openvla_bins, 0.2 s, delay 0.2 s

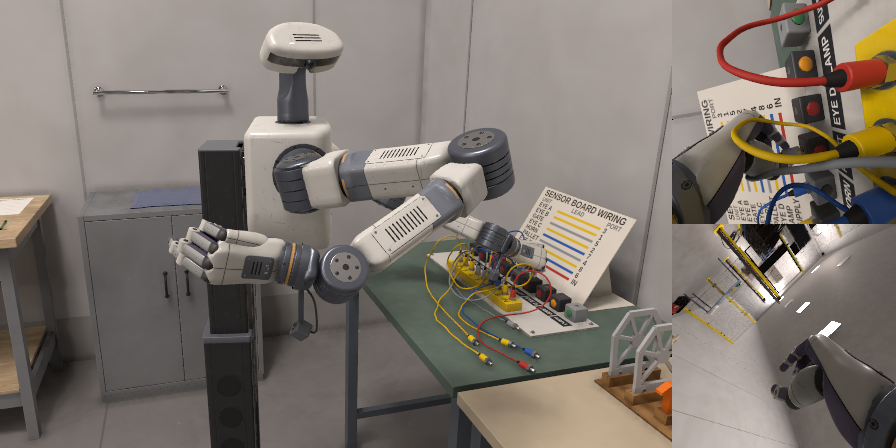R -210 24 815, -80 -40 45, -55 16 -82, 12, tips 15 28 125, 15 66 125, 6 44 74, -10 40 66, -22 39 59. L 596 137 1742, 35 37 86, -90 -13 42, 1, tips 15 -36 124, 15 -60 126, 7 -45 63, -10 -43 56, -22 -42 51. Base. Camera 710, 0 -96 -29

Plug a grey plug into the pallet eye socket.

128 128 128 128 128 128 33 128 128 128 128 128 128 128 128 128 128 128 128 128 128 128 128 128 128 128 128 128 0 128 128 128 128 128 128 128 128 128 128 128 128 128 128 128 128 128 128
